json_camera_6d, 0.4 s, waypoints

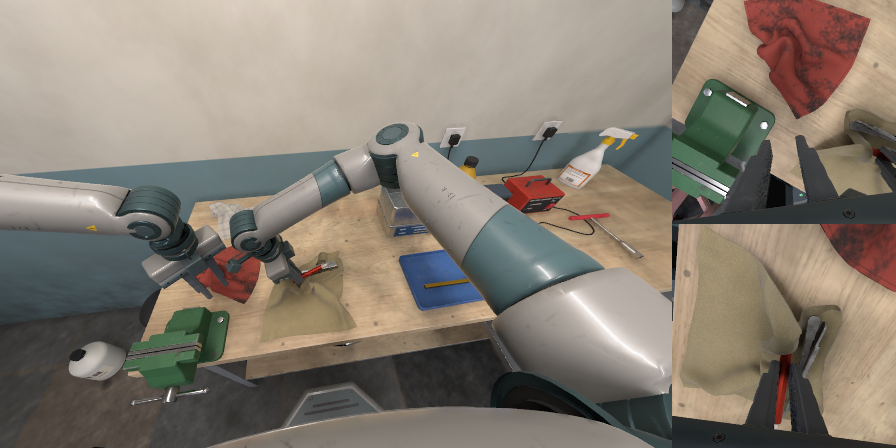R -115 159 677, 27 56 79, -37 -70 62, 14. L -298 156 553, -1 67 74, 67 -55 50, 32. Base. Head -8 48. Camera 1577, 0 -67 -75
{"right": {"position": [-0.115, 0.159, 0.677], "rotation": [-0.891, 0.454, -0.017, -0.366, -0.696, 0.618], "gripper": 0.014}, "left": {"position": [-0.298, 0.156, 0.553], "rotation": [-0.746, -0.498, 0.441, 0.665, -0.553, 0.501], "gripper": 0.032}, "base": [0.000, 0.000, 0.000], "head": [-0.140, 0.839]}

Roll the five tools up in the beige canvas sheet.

{"right": {"position": [-0.104, 0.154, 0.672], "rotation": [-0.898, 0.441, -0.004, -0.347, -0.700, 0.624], "gripper": 0.009}, "left": {"position": [-0.298, 0.156, 0.553], "rotation": [-0.746, -0.498, 0.441, 0.665, -0.553, 0.501], "gripper": 0.032}, "base": [0.000, 0.000, 0.000], "head": [-0.140, 0.839]}
